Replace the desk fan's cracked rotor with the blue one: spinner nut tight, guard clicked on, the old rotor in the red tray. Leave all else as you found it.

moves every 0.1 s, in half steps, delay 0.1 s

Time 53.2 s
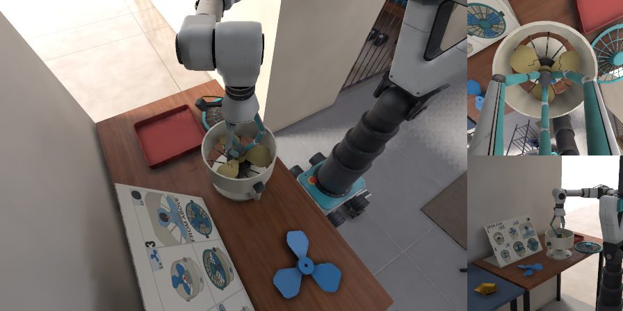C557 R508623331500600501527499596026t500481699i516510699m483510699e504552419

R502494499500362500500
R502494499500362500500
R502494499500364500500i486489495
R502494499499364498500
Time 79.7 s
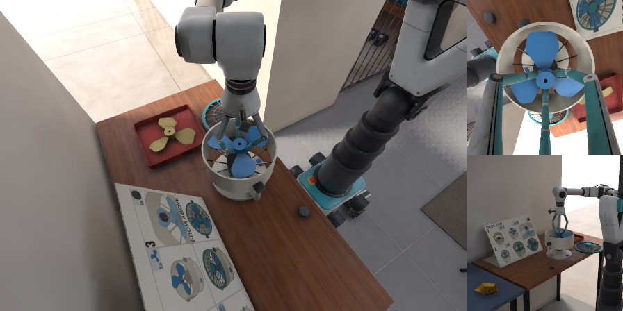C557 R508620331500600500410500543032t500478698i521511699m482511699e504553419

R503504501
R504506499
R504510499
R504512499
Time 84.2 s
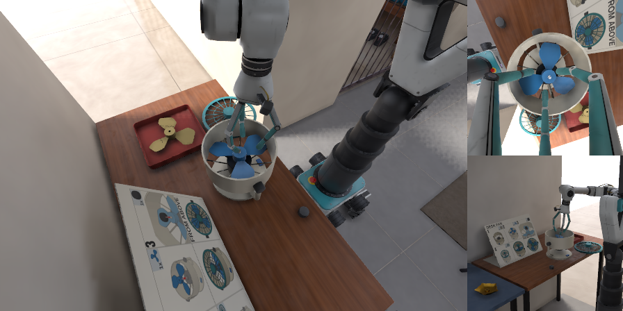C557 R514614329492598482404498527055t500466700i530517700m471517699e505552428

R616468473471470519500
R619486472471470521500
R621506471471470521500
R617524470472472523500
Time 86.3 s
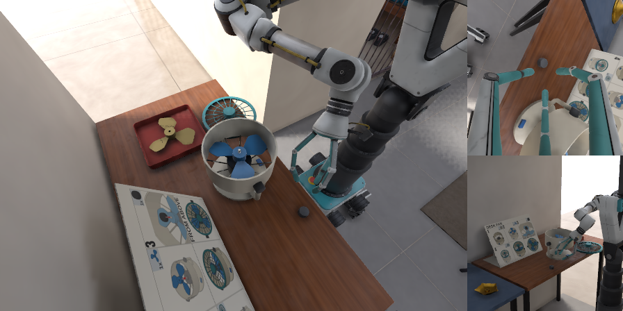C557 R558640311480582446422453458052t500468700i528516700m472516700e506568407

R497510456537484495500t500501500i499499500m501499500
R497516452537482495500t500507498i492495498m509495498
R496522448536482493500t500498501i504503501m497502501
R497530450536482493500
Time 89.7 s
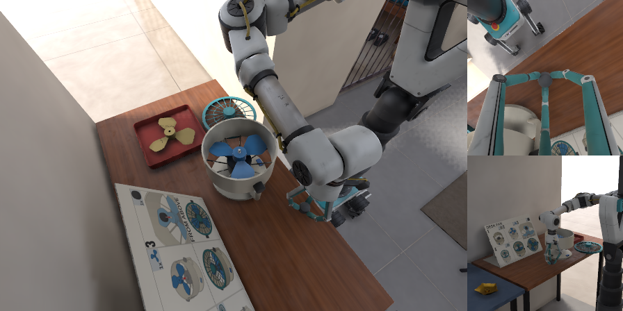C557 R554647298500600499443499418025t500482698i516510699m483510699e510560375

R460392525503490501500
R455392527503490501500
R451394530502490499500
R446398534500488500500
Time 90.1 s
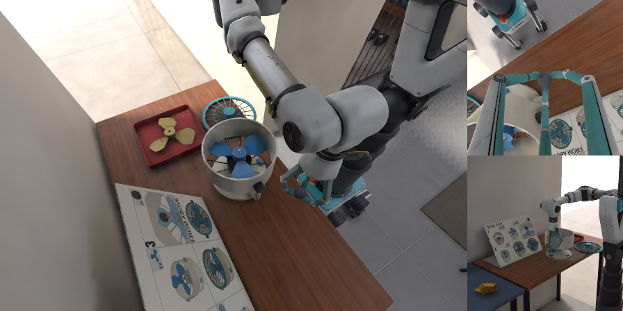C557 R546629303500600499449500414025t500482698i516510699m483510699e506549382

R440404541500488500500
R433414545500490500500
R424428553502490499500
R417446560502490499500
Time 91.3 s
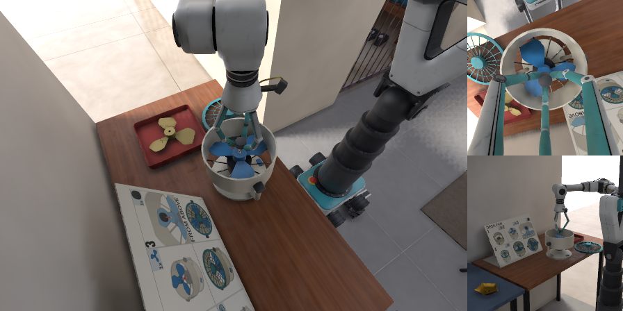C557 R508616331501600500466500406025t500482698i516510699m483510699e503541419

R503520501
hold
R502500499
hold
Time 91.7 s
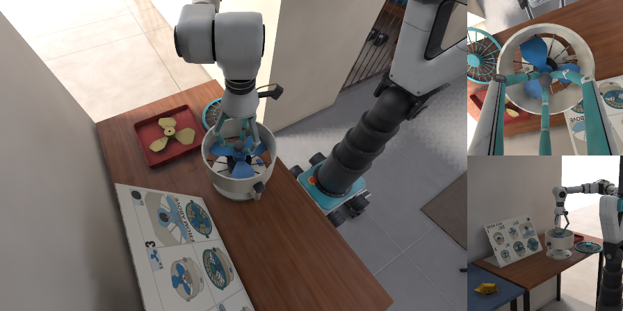C557 R508620331500600500468500405025t500482699i516510699m483510699e503543420

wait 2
R504500499500504500500
R504504499500508500500
R504508499500510500500
R504510499500512500500
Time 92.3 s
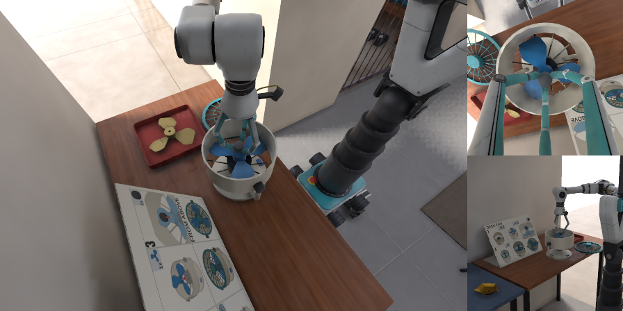C557 R508621331500600500465500406025t500482699i516510699m483510699e503544420

R504510499500512500500
R504508499500512500500
R504508501500512500500
R504508501500514500500
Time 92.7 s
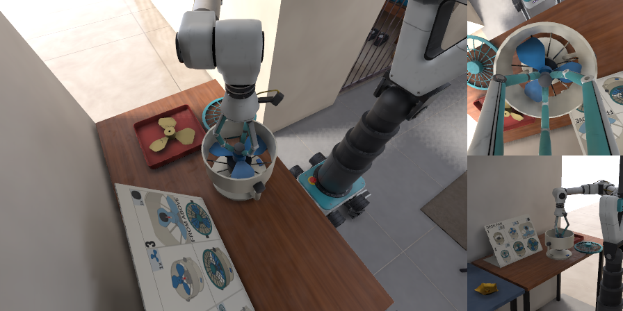C557 R508623331501600500459500409025t500482699i516510699m483510699e503545419

R503506501500526500500
R503502501501544502500
R503502501501576502500i481492494m517489494
R503502501500604500500
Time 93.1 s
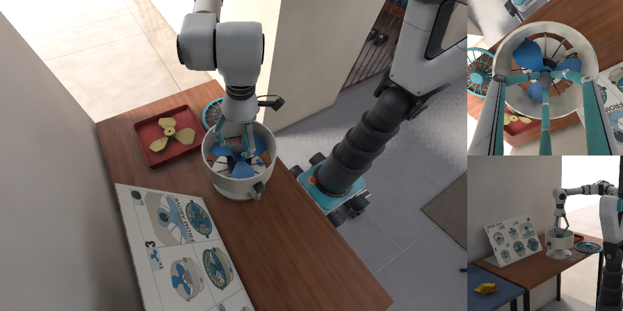C557 R508624331500600500442500418025t500483699i517509699m484511699e503545420

R503502501500620500500
R503502501500626500500e500502506
R503502501502628499500i481493493m518488493
R503502501502630499500
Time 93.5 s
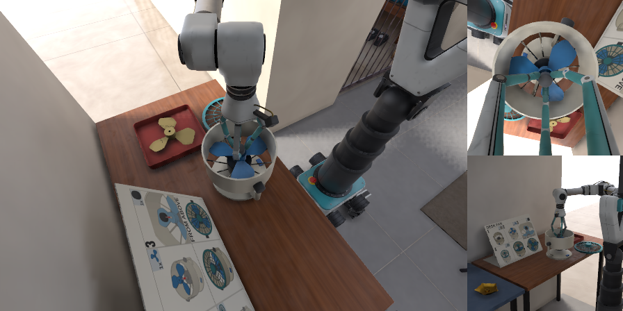C557 R508624331500600499401500486025t500483699i517509699m483511699e503546419

R503502501500630500500
R503502503500630500500
R503502503500630500500m517489494
R503502503502628499500e501504502
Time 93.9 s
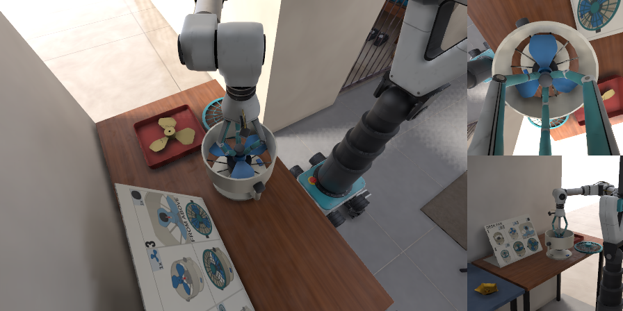C557 R508624330500600499414500552025t500482699i517509699m484511699e503547419

R505502502502628499500m517488494
R505502502502628499500
R505502502500630500500
R505502502500630500500
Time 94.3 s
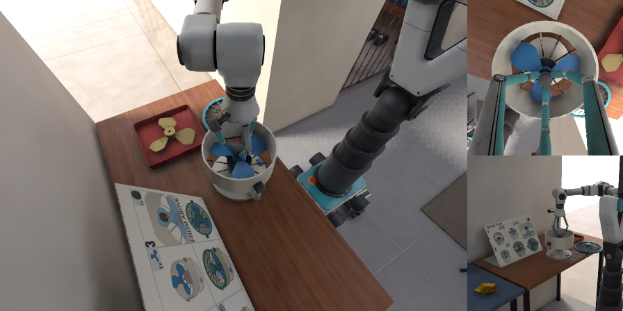C557 R508624331500600500475500597025t500482699i517509699m484510699e503547419

R505502502500630500500
R507502502502628499500e500504500
R507502502502628499500
R506502500502628499500
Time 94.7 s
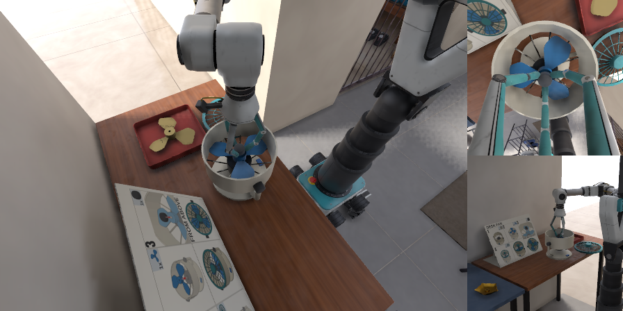C557 R508624331500600500551500586025t500481699i517509699m483510699e503549419

R506502500500630500500
R506502500500630500500
R506502500500628500500
R504502501500628500500i482494495m517490494e501506504
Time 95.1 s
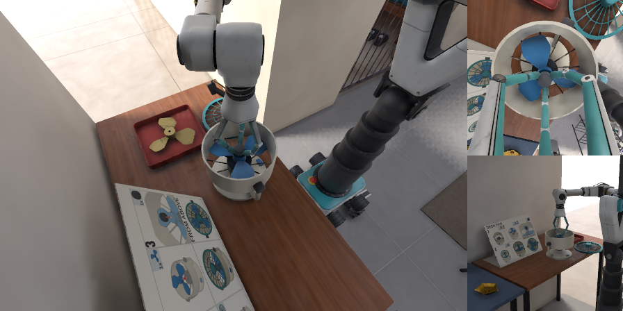C557 R508624331500600500599500516025t500481699i516509698m483509699e503550419

R504502501500628500500
R504502501500630500500
R504502499500630500500
R504502499500630500500
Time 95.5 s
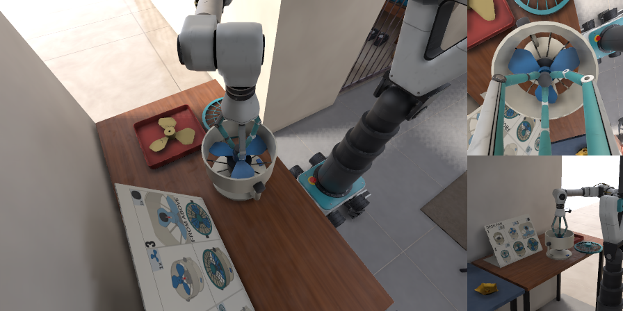C557 R508624331500600500581500442025t500482699i516509699m483510699e504551420

R504502499499628498500
R504502499499622498500e501506504
R504502499500586500500
hold
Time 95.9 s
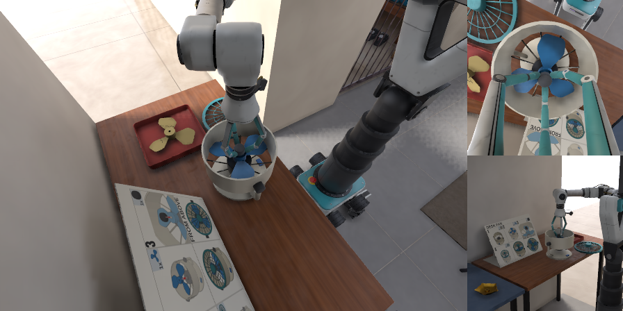C557 R508624331500600499524499403025t500482699i516509699m483510699e504552420

hold
R503502501
hold
R502498499
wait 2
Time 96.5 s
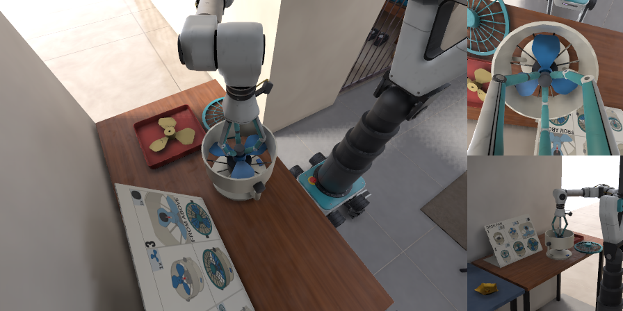C557 R508624331500600499518500402025t500482699i516510699m483510699e504552420

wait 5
Rt499511497i483493495m517491494
R502500499500496500500t500505499i492497498m508495498
R502502499500486500500t500499500i500501500m500500501
R502502499500448500500i501500500m499500500
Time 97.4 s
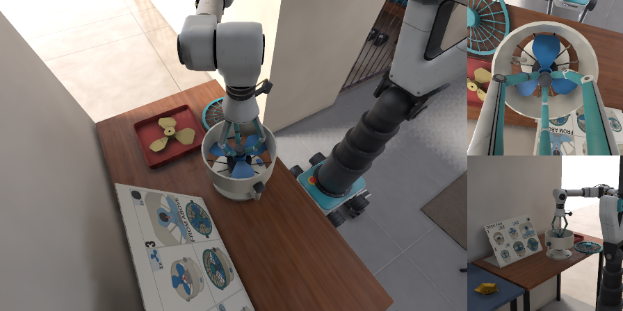C557 R508624331500600499520499402026t500481699i516510699m482510699e504552420

R502502499500406500500t500499500i501501500m499501500
R504500499500378500500t500498500i502501500m499501499
R504496499500366500500t500497500i503502500m498502500
R504496499500364500500
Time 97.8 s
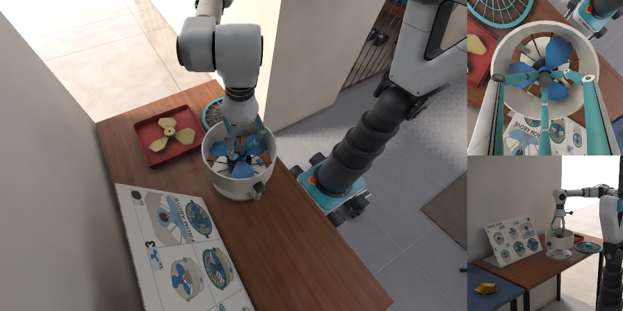C557 R508624331501600500568499427031t500479699i519511699m480511699e504552420

R504496499501362502500t500498500i502501500m499501500e499490503
R504496499501364502500
R504496499500364500500t500499500i501500500
R502496499500364500500t500499500i501500500
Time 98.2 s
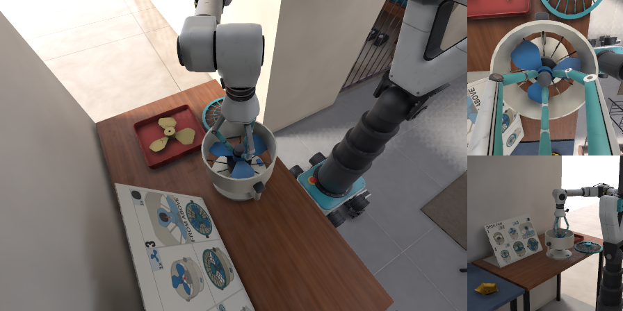C557 R508624331500600500600500502036t500476699i521513699m479512699e503550419

R501496497500362500500
R502496499500362500500e499492504
R504496499500362500500
R504498499500364500500
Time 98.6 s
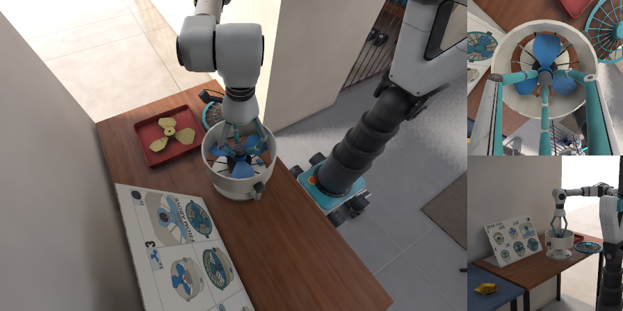C557 R508624331500600500566499575037t500475699i522513699m479512699e503549419

R504498499500364500500m499501500
R504498499500362500500
R502496499500362500500e499488504
R502496499500362500500
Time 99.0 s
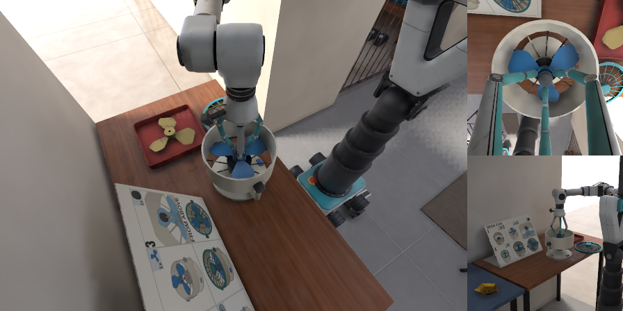C557 R508624331500600501477499597038t500475699i522513699m478513699e503548419

R502496499498364501500
R504498499500364500500
R502496499500364500500
R502496499500362500500
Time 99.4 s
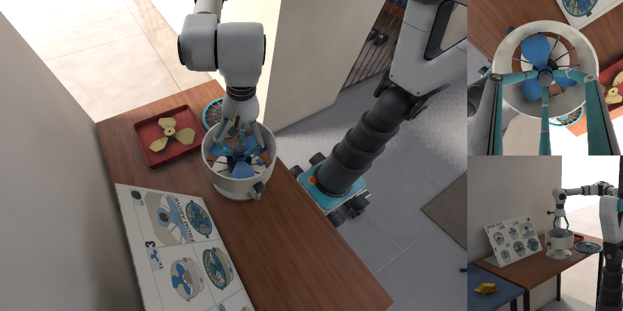C557 R508623331500600500413500549038t500475699i522513699m478513699e503547419

R502496499500362500500
R502496499500362500500
R502496499500364500500e500494506
R504498499500364500500
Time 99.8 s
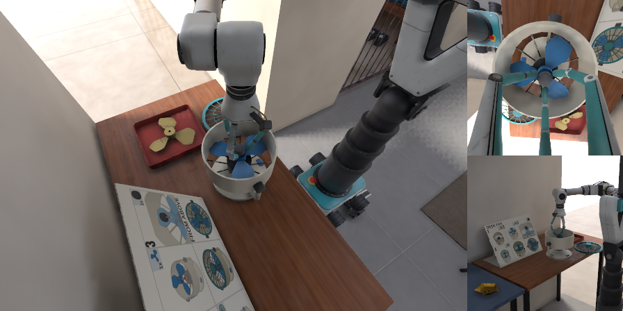C557 R508623331500600500403500478038t500475699i522513699m478513699e503546419

R504498499500372500500
R504498499500410500500
R502496499500454500500
hold
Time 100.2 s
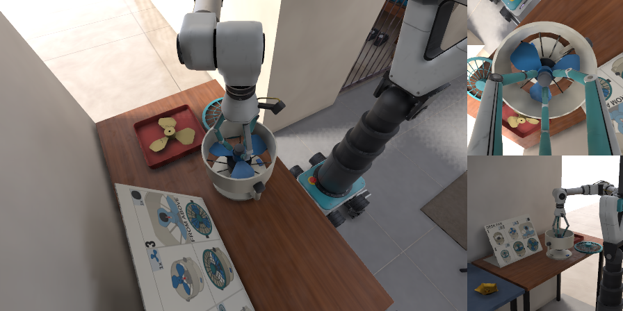C557 R508623330500600499438500421038t500475699i522513699m478513699e503546419

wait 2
Rt500502500i498499500m502499500
Rt500504500i496498500m504498500
Rt500504500i496497500m504498500
Rt500504500i496497500m504498500
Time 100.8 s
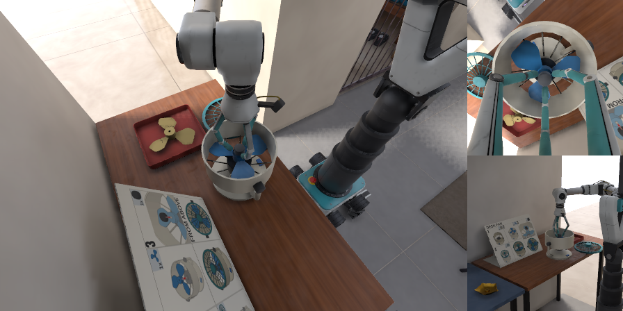C557 R508623330500600499441500420033t500477699i520512699m480512699e503546419

Rt500499500i497498500m504497500
Rt500503499i495498498m504497498
Rt500509497i489494496m510494496
Rt500514496i483491494m516491494
R504498499500506500500i483490494m517491494
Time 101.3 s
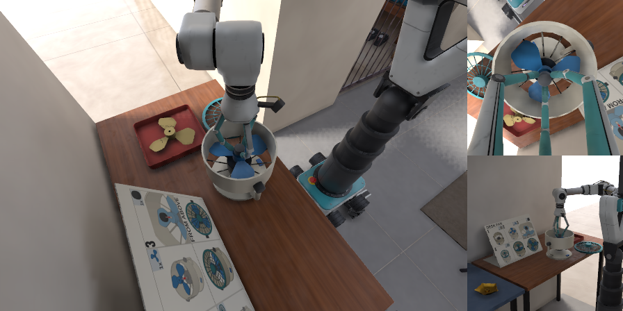C557 R508623330500600499441500420027t500480699i516510699m482510699e503546419

R504498499500546500500
R502496499500590500500m516490494
R502496499500622500500t500510497i487493495m513491495e501500502
R504496499500634500500t500508498i489495497m510493497
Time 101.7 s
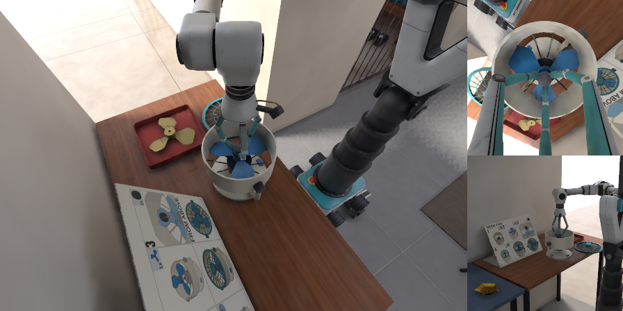C557 R508623330500600499418500443026t500480699i517509699m483511699e503546419

R504496499502636499500
R504496499502636499500
R504498499502636499500i489494496m510492496
R504498501501638502500e500500500
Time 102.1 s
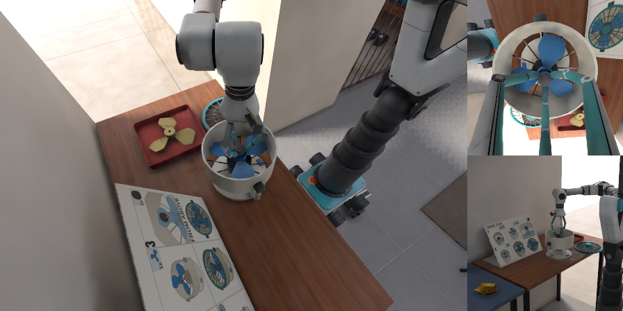C557 R508623330500600500403500522027t500480699i517510699m483511699e503546419

R504498501501638502500
R504496499500638500500t500509497i486493495m512491495
R504496499500638500500t500510497i484492495m513490495
R504496499500638500500t500512496i482491493m515488494
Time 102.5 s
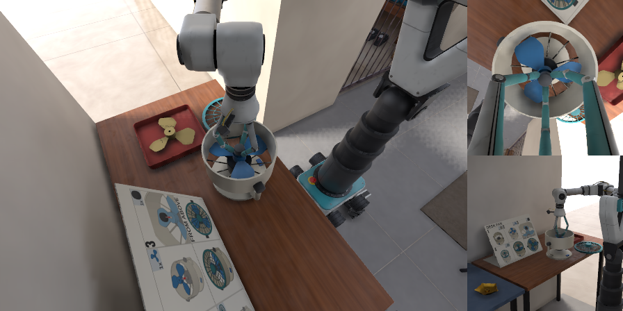C557 R508623331500600500461500592026t500481699i517510699m483511699e503547419

R506496498500636500500
R506496498500636500500i483491494
R506496498500636500500e501502502
R504496499500638500500
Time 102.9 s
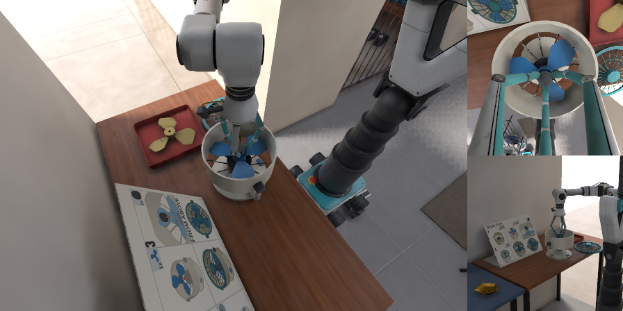C557 R508624331500600500542500591026t500481699i517509699m484511699e503549419

R503496497500638500500
R503496497500638500500
R503496497500638500500
R503496497500636500500
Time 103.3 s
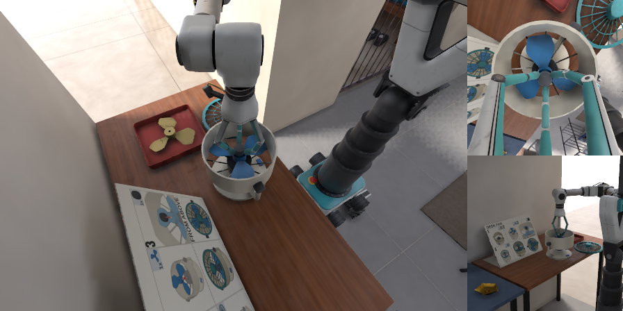C557 R508624331500600501596499530025t500481699i517509699m484511699e503550419

R503496497500636500500
R503496497501638502500e500502506
R504496499501638502500m513488495
R504496499501638502500
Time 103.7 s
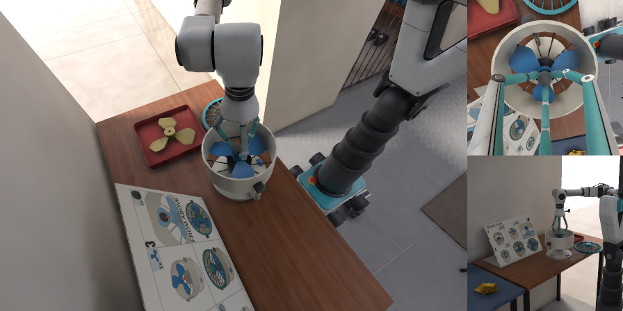C557 R508624331501600500591500458025t500480699i517509699m484510699e503551419

R502496499498636501500
R502496499500630500500
R502496499500592500500
hold
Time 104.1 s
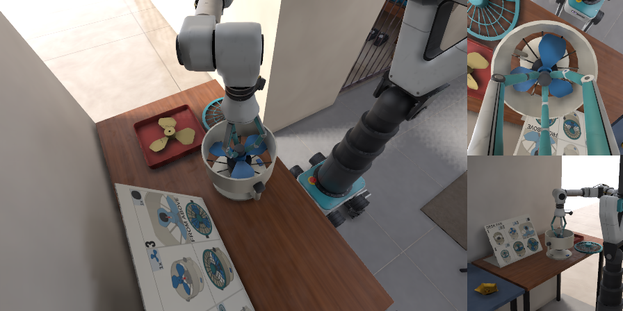C557 R508624331501600500533499406026t500480699i516509699m483510699e504552419

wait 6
R502494499
hold
hold
R502494499501498502500t500506498i492496497m507494497
R502494499501486502500t500501500i499500500m500500501
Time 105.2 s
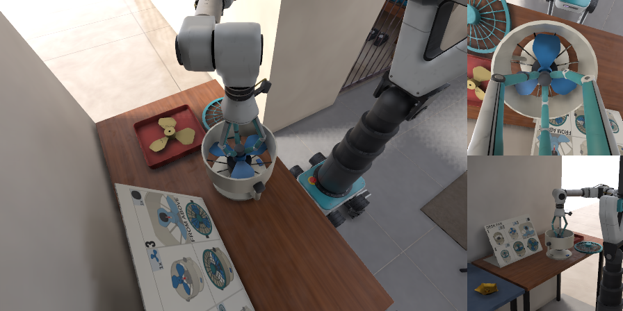C557 R508624330501600500522500402026t500480699i516509699m483510699e504552419

R502494499500448500500t500499500i501500500m499500500
R502496499500406500500t500499500i501500500m499501500e499492504
R502498499500376500500t500498499i501500499m499501499
R504498499501366502500t500498500i501500500m498501500
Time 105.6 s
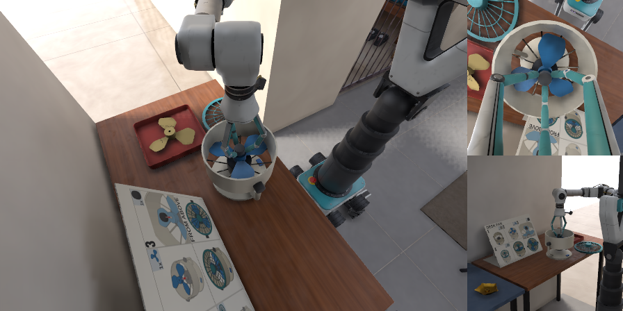C557 R508623330501600500547499412030t500478699i519511699m482510700e504552419

R504498499500364500500i501500500
R504498499500364500500t500501500
R503498501500362500500t500501500e499490504
R504498501500362500500m499501500
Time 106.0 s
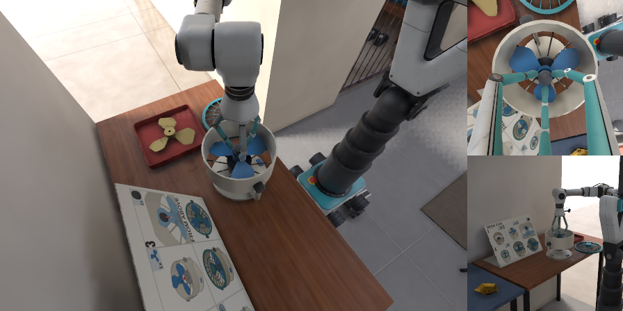C557 R508623330501600500597499474033t500476699i520511699m480511699e503551419

R504498499500362500500t500499500i501501500
R504498499500364500500i502501500m499501500
R502498499500364500500t500498500m499501500
R502498499498364501500t500499501i501501500
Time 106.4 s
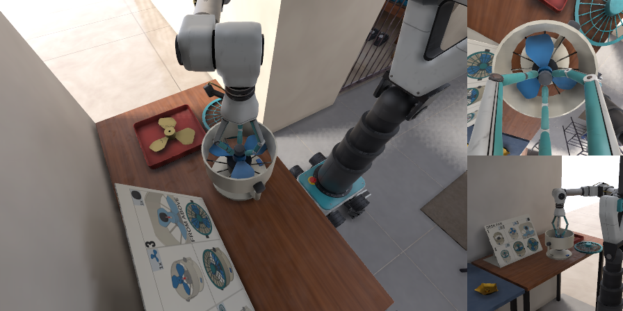C557 R508623330500600501584499554035t500476699i521512699m479512699e503549419

R504498499498362501500e500492506
R504498501500362500500
R504498501500362500500
R502496499500364500500
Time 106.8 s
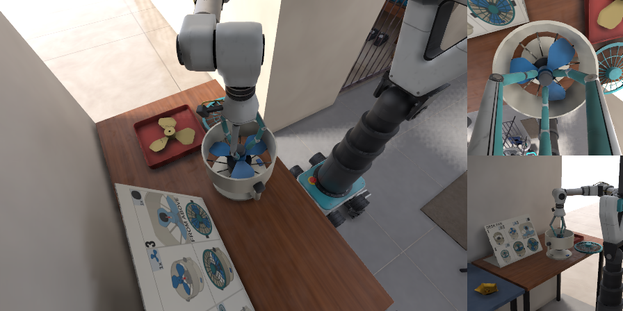C557 R508623331500600500516500599037t500475700i522512699m478513700e503548419

R502498499500364500500
R502498499500364500500
R502498499500362500500e499490504
R502496499500362500500
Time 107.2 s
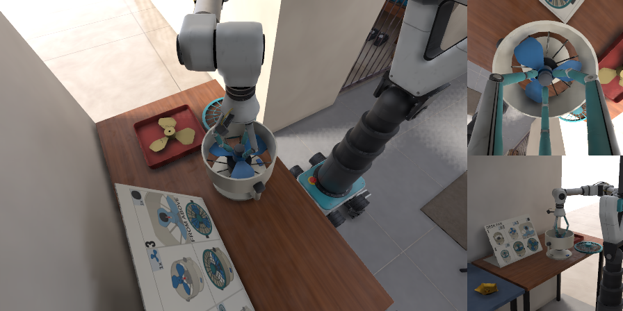C557 R508623331500600500438500578037t500475700i522512699m478513700e503547419

R502496499500362500500
R504498499500364500500
R504498499500364500500
R503498501500364500500
